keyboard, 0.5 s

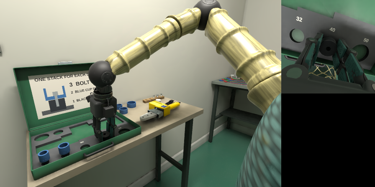R -145 298 494, -9 99 11, 79 0 61, 35. Base. Camera 1142, -1 28 96, 100 2 0

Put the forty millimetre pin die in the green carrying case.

> a1 f5 w1 k5 l3 x10
